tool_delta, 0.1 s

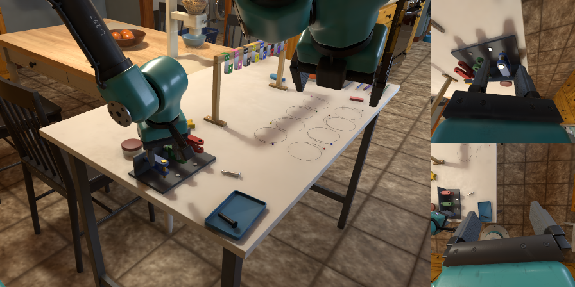R 184 174 477, 31 79 53, 87 -1 -49, 94. L -101 414 655, -4 97 25, -92 6 -39, 48. Camera 511, 2 51 86, 100 -4 0

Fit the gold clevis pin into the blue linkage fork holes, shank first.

R500500500 L496516462515506500516
